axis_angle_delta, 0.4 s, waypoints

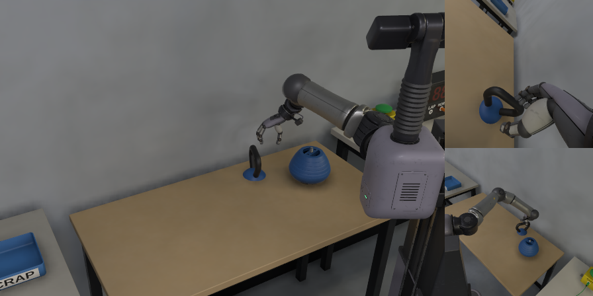R 314 -597 937, 2 2 -100, 100 -6 2, 48, tips 13 9 105, 17 70 106, 4 70 105, -10 70 102. Base. Camera 503 1086 1899, 0 -86 -51, -100 0 1

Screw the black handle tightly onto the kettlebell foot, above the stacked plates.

position: 5.0 -0.4 -1.9; rotation: -0.11 0.04 0.99 12.6; gripper: 4.9; thumb: 0.0 0.0 0.0; index: 0.0 0.0 0.0; middle: 0.0 0.0 0.0; ring: 0.0 0.0 0.0
base: 0.0 0.0 0.0
